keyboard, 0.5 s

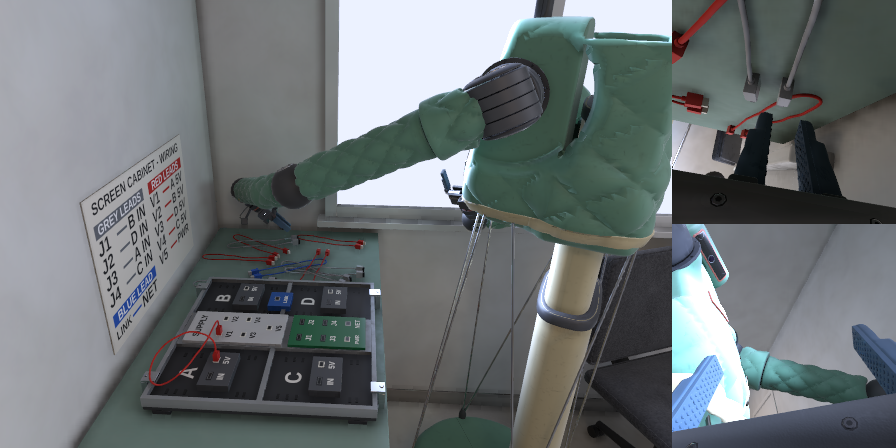R 400 486 1450, -40 -86 -31, -78 14 60, 110. L -173 745 1613, 71 70 7, -9 0 100, 21. Base. Camera 1664, 0 41 91, 100 -1 0

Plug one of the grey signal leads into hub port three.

L> d10 f32
